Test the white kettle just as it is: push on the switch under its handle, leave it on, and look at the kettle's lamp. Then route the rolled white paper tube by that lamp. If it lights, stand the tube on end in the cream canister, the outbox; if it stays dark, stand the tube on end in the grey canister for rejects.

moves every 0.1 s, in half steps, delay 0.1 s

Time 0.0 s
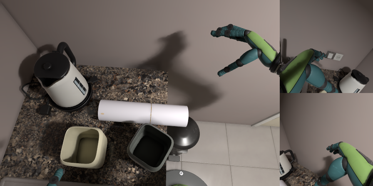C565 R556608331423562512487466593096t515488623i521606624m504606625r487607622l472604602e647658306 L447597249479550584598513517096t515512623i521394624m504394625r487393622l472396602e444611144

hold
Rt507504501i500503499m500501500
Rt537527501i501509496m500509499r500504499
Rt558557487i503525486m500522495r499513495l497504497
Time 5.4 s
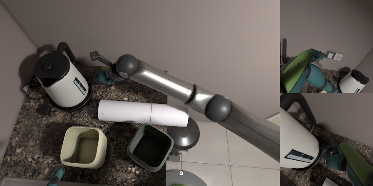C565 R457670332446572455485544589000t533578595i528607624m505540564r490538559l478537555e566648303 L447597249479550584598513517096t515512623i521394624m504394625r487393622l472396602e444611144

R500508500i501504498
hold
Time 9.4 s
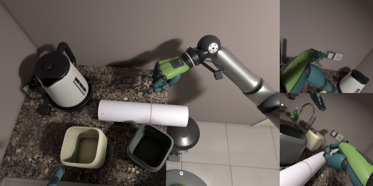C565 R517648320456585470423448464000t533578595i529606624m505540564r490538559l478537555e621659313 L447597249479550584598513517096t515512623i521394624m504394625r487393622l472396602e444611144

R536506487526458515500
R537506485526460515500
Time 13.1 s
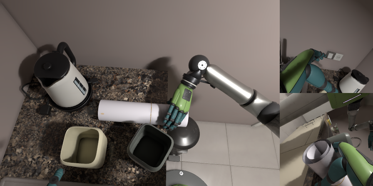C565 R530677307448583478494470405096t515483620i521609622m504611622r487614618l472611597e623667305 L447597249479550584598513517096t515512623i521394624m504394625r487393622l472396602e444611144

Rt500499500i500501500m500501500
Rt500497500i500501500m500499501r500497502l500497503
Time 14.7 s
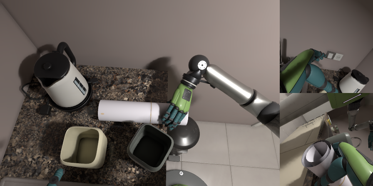C565 R530676307448583478494470405096t515487623i521607623m504595625r488593621l472596606e623667306 L447597249479550584598513517096t515512623i521394624m504394625r487393622l472396602e444611144

Rt501528505i500487504m500494500
R500498500t500528504i500487504m500491500l500501500
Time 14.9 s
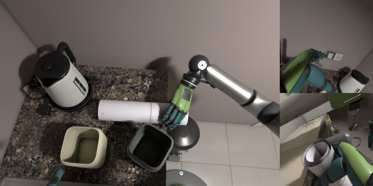C565 R530676307448583478494470405095t515491624i521605624m504595625r488595622l472596606e623667306 L447597249479550584598513517096t515512623i521394624m504394625r487393622l472396602e444611144

R500478500t500524502i500488503m500481499r500498500
R500452500t499524502i499485503m500480498r500495500l500496502
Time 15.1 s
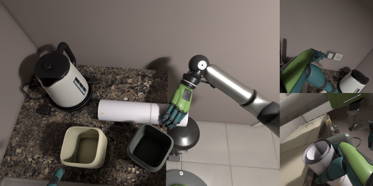C565 R530676307448583478494470405087t516497626i521601625m504598625r488597621l472597606e623667306 L447597249479550584598513517096t515512623i521394624m504394625r487393622l472396602e444611144

R498422499
R497400496t499525502m501482498r500495501
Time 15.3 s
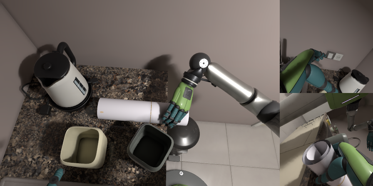C565 R530669307448583478494471405086t515496625i521598626m503596625r487595621l472595607e622664308 L447597249479550584598513517096t515512623i521394624m504394625r487393622l472396602e444611144

R496394496
R494392495498502499500t499527502i500489502
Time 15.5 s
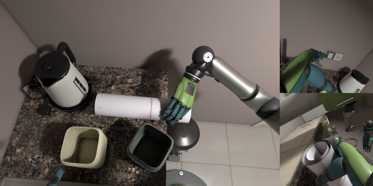C565 R530658306449583478494471405086t515496625i520598626m503595625r487594622l472593608e619661312 L447597249479550584598513517096t515512623i521394624m504394625r487393622l472396602e444611144

R491390491496504496500
R490394488491508491500e468454533
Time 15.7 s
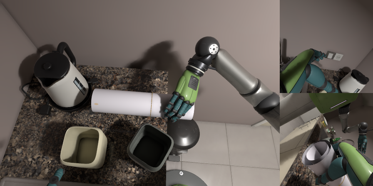C565 R529646306449583478493470405085t516496625i520598626m504595625r487594622l472593608e615656315 L447597249479550584598513517096t515512623i521394624m504394625r487393622l472396602e444611145

R488394487485514486500e468448533
R488392487479518479500
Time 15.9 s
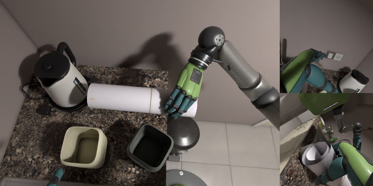C565 R528635304452585477488467406085t515496625i520598626m504595625r487594622l472593608e612650319 L447597249479550584598513517096t515512623i521394624m504394625r487393622l472396602e444611145

R485394486473522473500
R484396483470526470500t498526502m501483499r500498500
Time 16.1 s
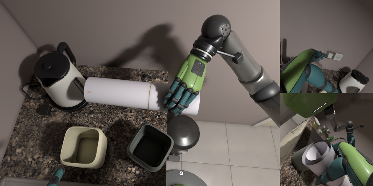C565 R528626303457586474481463409085t515496625i520598626m504595625r487594622l472593608e610647320 L447597249479550584598513517096t515512623i521394624m504394625r487393622l472396602e444611145

R483400480470528470500
R483410480470528470500
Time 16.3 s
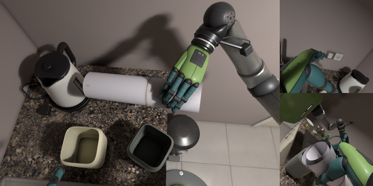C565 R526612300466588467464456418085t515496625i520597626m504595625r487594622l472593608e604638324 L447597249479550584598513517096t515512623i521394624m504394625r487393622l472396602e444611145

R481416479470526470500
R481420479470526467500
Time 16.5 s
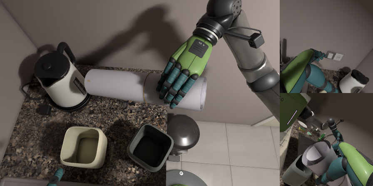C565 R524602298473588461450452427085t515496625i520597626m504595626r487594622l472593608e601632326 L447597249479550584598513517096t515512623i521394624m504394625r487393622l472396602e444611145

R482424478470528467500
R480428477470528467500e490450511
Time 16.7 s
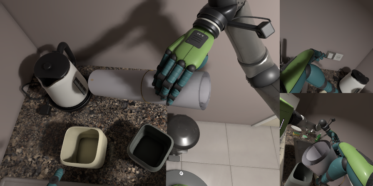C565 R523596296479587455441452435085t515496625i520597626m504595626r487594622l472593608e599630326 L447597249479550584598513517096t515512623i521394624m504394625r487393622l472396602e444611145

R481432475469528469500
R479436474470528470500
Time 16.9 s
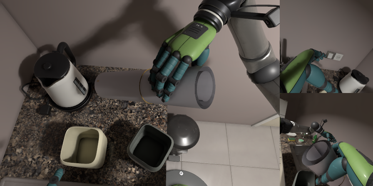C565 R521586292486583446426455450085t515496625i520597626m504595626r487594622l472593608e597621328 L447597249479550584598513517096t515512623i521394624m504394625r487393622l472396602e444611145

R480440472471528468500
R479444471471526468500
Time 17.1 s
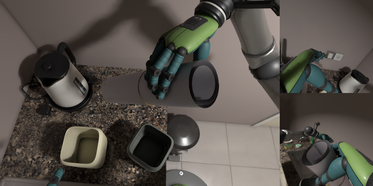C565 R519580290489579440418458460085t514496625i520597626m504595626r487594622l472593608e597619328 L447597249479550584598513517096t515512623i521394624m504394625r487393622l472396602e444611145

R478446469469528469500
R477454466470528470500t499525502i501490502r500497500
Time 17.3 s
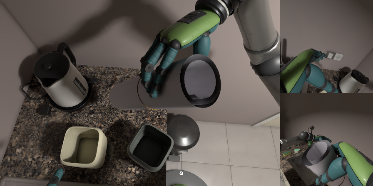C565 R516572285493572431408468476085t514496625i521597626m504595626r487594622l472593608e595612329 L447597249479550584598513517096t515512623i521394624m504394625r487393622l472396602e444611145

R478462464471526468500
R475474461471526468500
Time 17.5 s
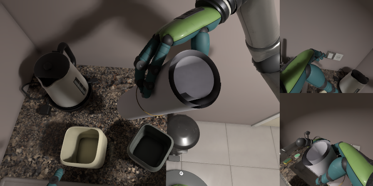C565 R514567281494565424403478489085t514496625i521597626m504595626r487594622l472593608e594608329 L447597249479550584598513517096t515512623i521394624m504394625r487393622l472396602e444611145

R474496458470526470500e506482501
R477518462475524474500
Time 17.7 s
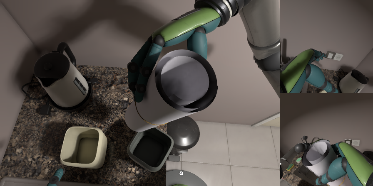C565 R511565276493557418401489501085t514496625i521597627m504595626r487594622l472593608e594606329 L447597249479550584598513517096t515512623i521394624m504394625r487393622l472396602e444611144

R485534477486514484500
R495538488
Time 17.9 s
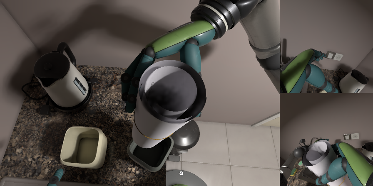C565 R509568272492551414400499509085t514496625i522597627m504595626r487594622l472593608e595607329 L447597249479550584598513517096t515512623i521394624m504394625r487393622l472396602e444611144

R497526496
hold
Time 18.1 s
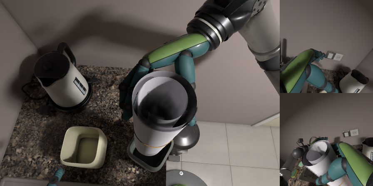C565 R508571271492550414400500509085t514496625i522597627m504595626r487594622l472593608e596609329 L447597249479550584598513517096t515512623i521394624m504394625r487393622l472396602e444611144

R500500500
hold
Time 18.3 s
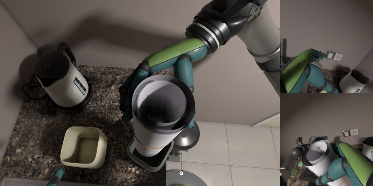C565 R508572271492550414400500509085t514496625i522597627m504595626r487594622l472593608e596609329 L447597249479550584598513517096t515512623i521394624m504394625r487393622l472396602e444611144

Rt500525503i499491502r500497500
hold
R500506500498500499500
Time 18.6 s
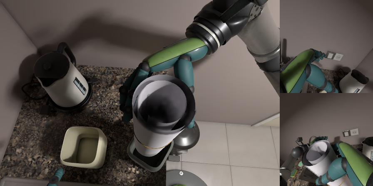C565 R508572271492550414400500509087t514495625i521598626m504595626r487594622l472593608e596609329 L447597249479550584598513517096t515512623i521394624m504394625r487393622l472396602e444611144

R502514501
R504522502498500499500
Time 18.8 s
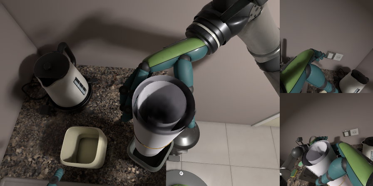C565 R508573271492550414400500509088t514494625i521600626m504595626r487594622l472593608e596610329 L447597249479550584598513517096t515512623i521394624m504394625r487393622l472396602e444611144

R505528503496500498500t501526503
R505534503
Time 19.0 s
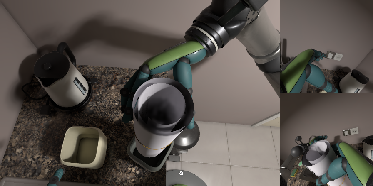C565 R509575272492549413400501509088t514494625i521600626m504595626r487594622l472593608e598613329 L447597249479550584598513517096t515512623i521394624m504394625r487393622l472396602e444611144

R504536502
R502542501
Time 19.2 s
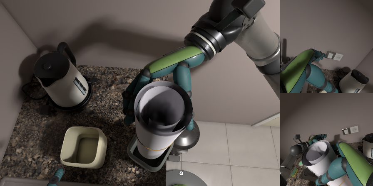C565 R509579272492548413400501509087t514495625i521600626m504595626r487593622l472593608e599615329 L447597249479550584598513517096t515512623i521394624m504394625r487393622l472396602e444611144

R500552500
R500566500
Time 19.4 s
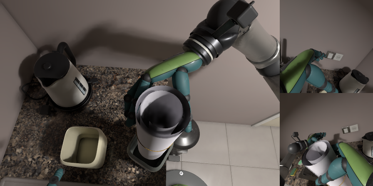C565 R509584272492548413400501509087t515495625i521600626m504595626r487593622l472593608e601619329 L447597249479550584598513517096t515512623i521394624m504394625r487393622l472396602e444611144

R500580500501500498500
R500586500e530546493
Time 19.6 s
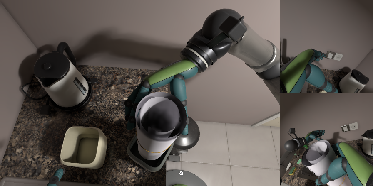C565 R509592272492548413400501509087t515495625i521600626m504595626r487593622l472593608e603624328 L447597249479550584598513517096t515512623i521394624m504394625r487393622l472396602e444611144

R500586500e533544492
R501576498
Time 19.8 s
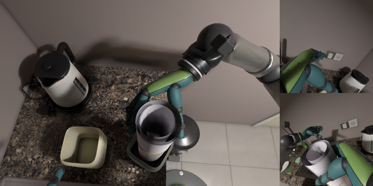C565 R509601272492548413400502510087t515495625i521600626m504595626r487593622l472593608e607629328 L447597249479550584598513517096t515512623i521394624m504394625r487393622l472396602e444611144

R501564498
R500550500
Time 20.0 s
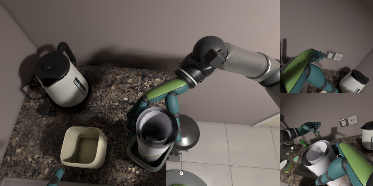C565 R509609272492548413400502510087t515495625i521600626m504595626r487593622l472593608e609633326 L447597249479550584598513517096t515512623i521394624m504394625r487393622l472396602e444611144

R500538500
R500528500
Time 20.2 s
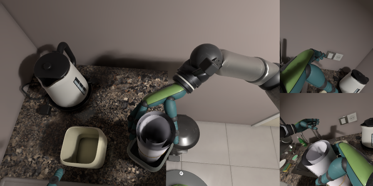C565 R509614272492548413400502510087t515495625i521600626m504595626r487593622l472593608e610636326 L447597249479550584598513517096t515512623i521394624m504394625r487393622l472396602e444611144

R502516501t501524503r500497501
R502508501
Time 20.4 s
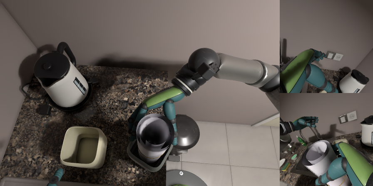C565 R509617272492548413400502510087t515495625i521600626m504595626r487593622l472593608e611637325 L447597249479550584598513517096t515512623i521394624m504394625r487393622l472396602e444611144

R500506500
hold
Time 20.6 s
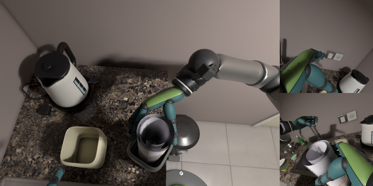C565 R510617272492548413400501510088t515494625i521600626m504595626r487593622l472593608e611637325 L447597249479550584598513517096t515512623i521394624m504394625r487393622l472396602e444611144

Ri499489502m500484499r500499500
hold
Rt499512502i499495501m500492500
Rt500499500i500502500m500499500r500499500
Ri500502500m500501500r500501500l500501500
Rt500499499i500503499m500502500r500502500l500502499
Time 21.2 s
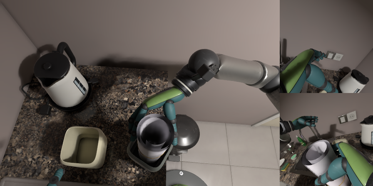C565 R509617272492548413400501510091t516492624i521600626m504595626r488594622l472593608e611637325 L447597249479550584598513517096t515512623i521394624m504394625r487393622l472396602e444611144

Rt499499499i500501500m500502500r500503500l500503499
Rt499499499i500502500m500503500r500503500l500503499
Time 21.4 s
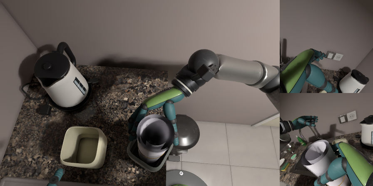C565 R509617272492548413400501510093t517490624i521601626m504596626r487595622l472593608e611637325 L447597249479550584598513517096t515512623i521394624m504394625r487393622l472396602e444611144

Rt499490495i500512494m500513498r500512499l499510495
Rt502485492i500514493m500519494r500518495l500511494
